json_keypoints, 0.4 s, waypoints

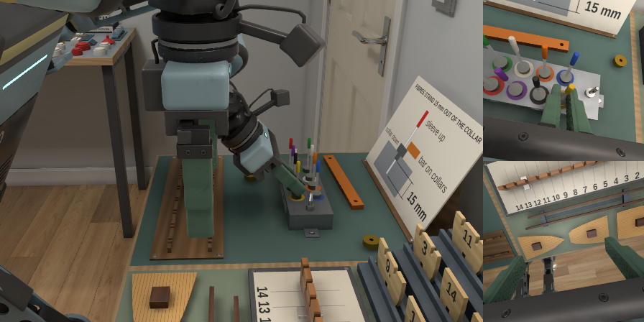R 444 -319 1086, 0 0 -100, 0 -100 0, 110. L 579 24 893, 69 2 -73, 2 -100 0, 9. Base. Camera 472 -709 1303, 2 90 -44, 100 -2 0
{"right": {"points": [444.4, -318.8, 1205.5, 444.5, -253.8, 1085.5, 444.5, -383.8, 1085.5]}, "left": {"points": [496.9, 21.8, 980.7, 579.6, 9.4, 893.4, 578.9, 38.8, 893.5]}, "base": [0.0, 0.0, 0.000]}

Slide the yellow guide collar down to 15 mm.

{"right": {"points": [444.9, -318.9, 1205.4, 445.0, -253.9, 1085.4, 445.0, -383.9, 1085.4]}, "left": {"points": [476.1, 27.5, 1017.5, 550.6, 10.2, 923.2, 552.3, 46.5, 925.0]}, "base": [-0.1, 0.0, 0.000]}
